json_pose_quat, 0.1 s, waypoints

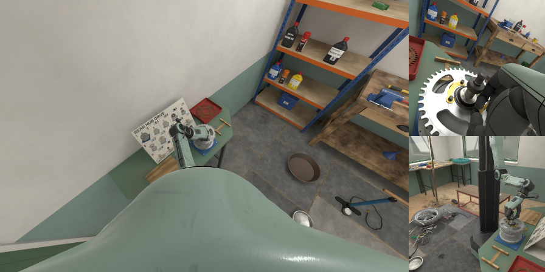R 620 -8 140, 16 -5 -99, 21 -97 8, 0, tips 22 41 129, 24 69 131, 8 52 89, -13 48 79. Base. Head -3 58. Camera 98 -4 992, 53 -3 -85, -5 -100 0
{"arm": {"position": [0.620, -0.008, 0.140], "rotation": [0.032, 0.990, 0.111, 0.076], "gripper": 0.000, "thumb": [0.022, 0.041, 0.129], "index": [0.024, 0.069, 0.131], "middle": [0.008, 0.052, 0.089], "ring": [-0.013, 0.048, 0.079]}, "base": [0.000, 0.000, 0.000], "head": [-0.055, 1.013]}

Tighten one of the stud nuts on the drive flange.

{"arm": {"position": [0.620, -0.005, 0.139], "rotation": [0.051, 0.982, -0.171, 0.063], "thumb": [0.023, 0.050, 0.124], "index": [0.025, 0.061, 0.126], "middle": [0.008, 0.052, 0.083], "ring": [-0.013, 0.048, 0.073]}, "head": [-0.050, 1.011]}
